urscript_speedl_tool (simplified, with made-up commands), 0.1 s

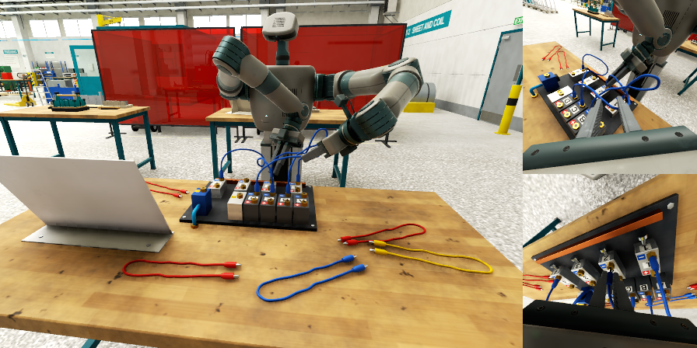R 47 367 993, -38 81 -45, 77 0 -64, 13. L 153 250 820, -42 55 72, 73 -26 63, 34. Base. Camera 1327, 0 36 93, 100 0 0

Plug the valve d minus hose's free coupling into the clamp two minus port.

right: speedl(in_tool([0.014, -0.009, 0.028, 0.00, 0.00, 0.00]), a=5)
right: rq_move(254)
left: speedl(in_tool([0.000, 0.000, 0.000, 0.00, 0.00, 0.00]), a=5)
left: rq_move(187)
set_base([0.000, 0.000, 0.00])
